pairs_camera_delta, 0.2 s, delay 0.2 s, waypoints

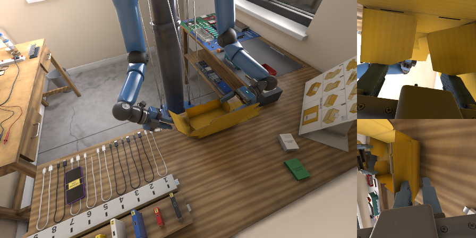R -35 23 751, 83 24 51, -46 81 36, 22. L 245 -62 804, -86 50 6, 35 68 -65, 90. Base. Camera 688, -6 -62 -78

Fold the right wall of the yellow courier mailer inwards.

R: position x=+51 y=-19 z=-5 rotation rx=+1.6 ry=+3.3 rz=-4.3 grip=+38 | L: position x=+0 y=+3 z=+4 rotation rx=+1.0 ry=-0.2 rz=+0.0 grip=+1 | base forward=+0 left=+0 turn_left=+0.0
